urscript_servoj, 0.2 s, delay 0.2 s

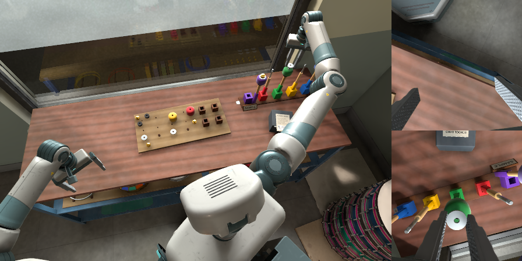R joints 96 86 -83 50 -98 100 -161, 380 -890 280, 0 0 -100, 83 56 0, 33. L joints 91 46 -86 110 -88 94 -116, 570 234 253, 0 0 -100, 0 100 0, 128. Torso joints 744. Base. Camera 42 91 1176, 37 -32 -87, -67 -74 -1
servoj([1.6695, 1.5068, -1.4526, 0.8805, -1.7049, 1.7414, -2.8027]) # right
rq_move(190) # right
servoj([1.5835, 0.7986, -1.4942, 1.9210, -1.5342, 1.6482, -2.0173]) # left
rq_move(0) # left
set_torso([0.744])
set_base([0.000, 0.000, 0.0000])

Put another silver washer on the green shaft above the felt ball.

servoj([1.6546, 1.5141, -1.4590, 0.8964, -1.6896, 1.7263, -2.7922]) # right
rq_move(210) # right
set_base([0.000, 0.000, -0.0003])
